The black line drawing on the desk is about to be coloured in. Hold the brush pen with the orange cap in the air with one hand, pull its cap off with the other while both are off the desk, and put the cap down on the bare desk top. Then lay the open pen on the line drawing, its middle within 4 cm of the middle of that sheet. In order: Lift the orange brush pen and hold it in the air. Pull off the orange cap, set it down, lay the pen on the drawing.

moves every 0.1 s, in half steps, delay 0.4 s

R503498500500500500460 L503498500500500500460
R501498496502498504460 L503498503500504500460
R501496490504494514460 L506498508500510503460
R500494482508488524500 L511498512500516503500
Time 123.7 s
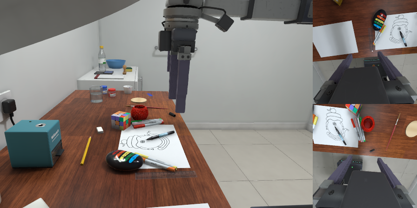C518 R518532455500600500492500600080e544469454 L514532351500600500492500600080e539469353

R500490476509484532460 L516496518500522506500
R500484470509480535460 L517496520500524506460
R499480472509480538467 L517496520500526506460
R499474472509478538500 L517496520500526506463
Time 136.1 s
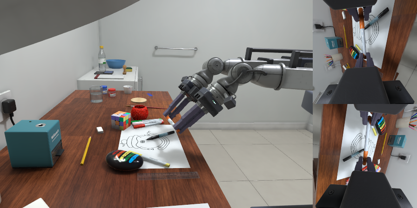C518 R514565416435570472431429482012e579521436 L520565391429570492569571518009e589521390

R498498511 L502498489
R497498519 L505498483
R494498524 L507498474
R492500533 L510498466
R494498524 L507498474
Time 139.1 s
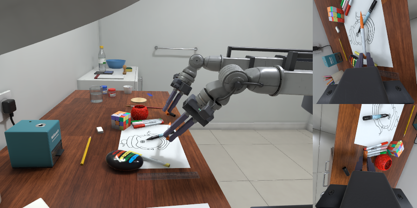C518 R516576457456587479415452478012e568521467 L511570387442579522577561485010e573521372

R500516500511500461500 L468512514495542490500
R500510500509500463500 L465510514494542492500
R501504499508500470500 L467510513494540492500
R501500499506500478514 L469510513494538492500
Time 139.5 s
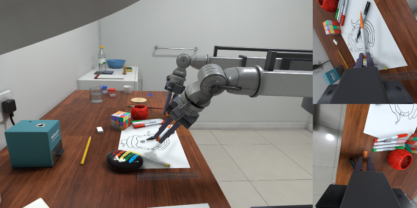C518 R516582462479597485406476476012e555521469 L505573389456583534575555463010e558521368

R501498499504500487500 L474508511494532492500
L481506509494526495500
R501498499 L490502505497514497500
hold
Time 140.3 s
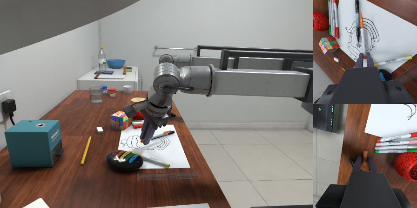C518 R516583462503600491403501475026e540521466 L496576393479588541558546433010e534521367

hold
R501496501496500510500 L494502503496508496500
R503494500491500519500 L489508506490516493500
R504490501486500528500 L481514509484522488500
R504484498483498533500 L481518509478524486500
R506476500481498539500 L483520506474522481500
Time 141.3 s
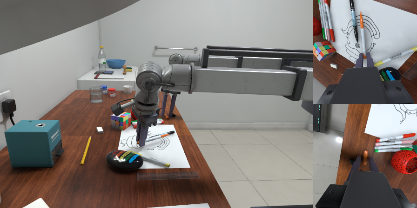C518 R517581462480596480406476476026e554521471 L492580395494595531550530419010e521521374

R572450495489500542500 L501500499480500490517
R568454494490500534500 L501498499488500495500
R551464495493500526500
R527478497 L503498500499500499500
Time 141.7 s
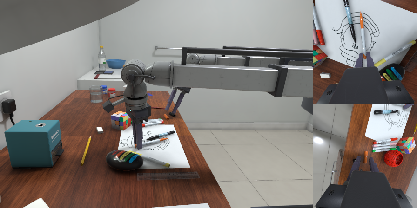C518 R523574462456585470416449478026e575521476 L491583396507599511549506413010e512521386

hold
L500498500
R501498499500500500500
R501498499
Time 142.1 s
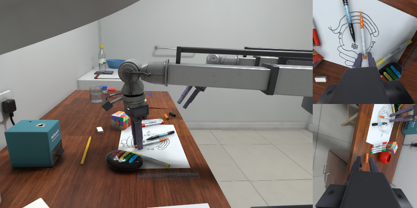C518 R534567461442574466427434481026e594521476 L491583395509599505549500413026e510521389

hold
hold
hold
hold
R501498499
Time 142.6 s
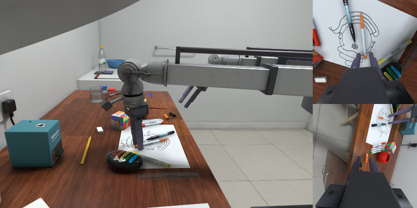C518 R534567461442574466427434481026e595521476 L491583396509599505549500413027e510521389

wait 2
R501498499 L503496500509500502500
L503496500519500503500
L504492498529500507500
L504486498534502507500
L517480496537502509500
L532474494537502512500
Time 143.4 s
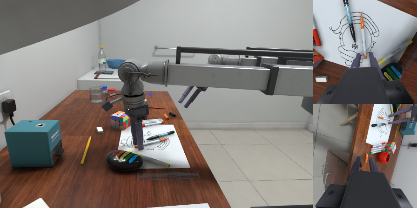C518 R534567461442574466427434481026e595521476 L491583396508599510549505413027e511521386

R501496499 L558470493536500517500
L576466491533500517500
L575468489528500514500
L556474492522500512500
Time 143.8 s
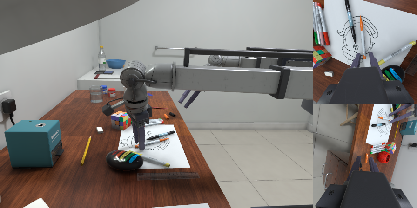C518 R534567461442574466427434481026e595521476 L494580395503594533547528416027e517521373

L531486496
L513494498
hold
hold
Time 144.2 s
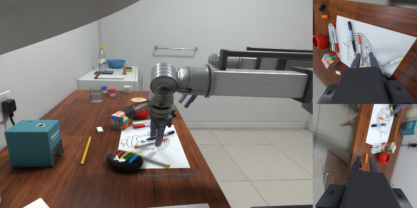C518 R534567461442574466427434481026e595521476 L507575393494586550544548424027e536521362

hold
hold
hold
hold
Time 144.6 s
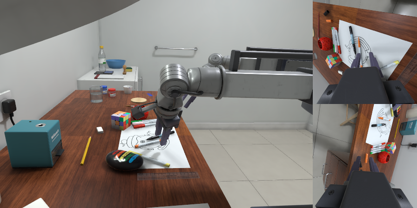C518 R534567461442574466427434481026e595521476 L508574393493585552543549425027e538521361

hold
hold
hold
hold
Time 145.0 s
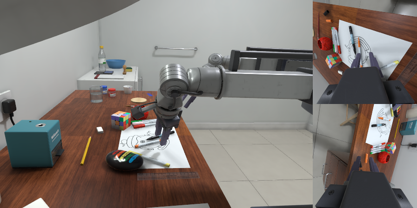C518 R534567461442574466427434481026e595521476 L508574393493585552543549425027e538521361

hold
hold
hold
hold
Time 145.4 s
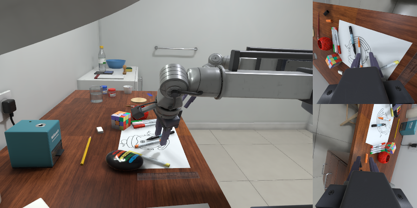C518 R534567461442574466427434481026e595521476 L508574393493585552543549425027e538521361

done
